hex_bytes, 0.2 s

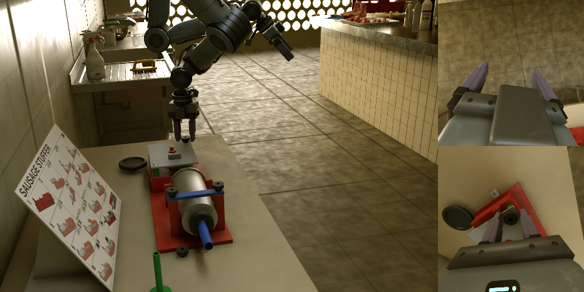R -133 524 1423, 0 100 0, 98 0 -20, 40. L 247 296 1668, 64 77 2, -9 10 -99, 94. Base. Camera 643, -1 37 93, 100 4 0

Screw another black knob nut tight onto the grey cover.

8008007FC80380C66BD5B800800800800800800000800800800
